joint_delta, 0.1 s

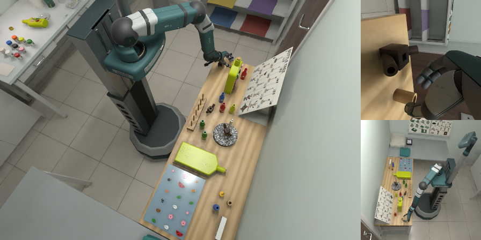R joints -52 91 77 -44 -59, 455 479 48, 71 7 -70, -10 99 0, 39, tips 14 20 124, 21 74 125, 4 74 125. Torso joints 858. Base. Camera 569 -488 1163, -21 34 -91, 91 41 -6

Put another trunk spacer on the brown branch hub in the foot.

R508532449519500501t500500500i500500500m500499500 B500500500
